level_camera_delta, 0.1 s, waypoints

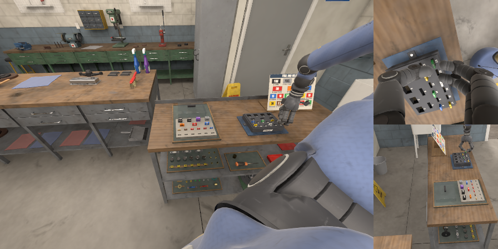R 591 535 657, 0 100 -2, -32 -2 -95, 12, tips 0 -18 159, 15 16 160, -15 17 160. Base. Head -37 40. Camera 612, 0 65 76, 100 0 0

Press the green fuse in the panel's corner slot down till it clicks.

R502504486494498499499t500501500i500500500m500499500 B500501500 E505501
